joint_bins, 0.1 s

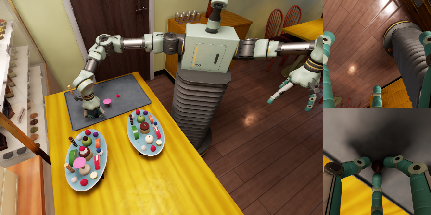R joints 84 84 -99 84 -115 89 11, 377 -610 19, 0 0 -100, -79 61 0, 28, tips 0 -22 146, 19 11 146, -20 11 146. L joints 130 59 -102 112 -109 129 -62, 392 310 311, 0 0 -100, 35 -94 0, 142, tips 0 82 147, 71 -41 147, -71 -41 147. Torso joints 334. Base. Camera 939 -186 766, -67 -4 -74, -11 99 4

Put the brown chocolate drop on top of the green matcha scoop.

128 128 128 128 128 128 128 55 128 129 128 126 127 128 129 127 128 128 128 128 128 128 128 128 255 128 128 128 128 128 128 128 128 128 128 128 128 128
